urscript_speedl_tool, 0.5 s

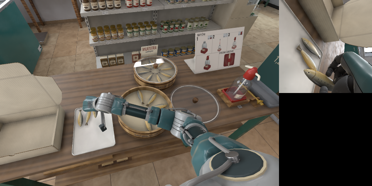R -242 618 423, -2 83 55, -100 -2 -1, 12, tips 17 28 106, 17 65 108, 6 45 66, -10 42 58, -21 41 53. Base. Camera 1498, 0 76 65, 100 0 0

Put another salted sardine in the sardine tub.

speedl(in_tool([-0.006, -0.174, -0.088, 0.29, -0.07, 0.38]), a=5)
rq_move(255)
set_thumb([0.000, 0.004, -0.002])
set_index([0.002, -0.006, -0.001])
set_middle([0.000, 0.000, -0.005])
set_ring([0.000, 0.002, -0.004])
set_little([-0.001, 0.002, -0.004])
set_base([0.000, 0.000, 0.000])
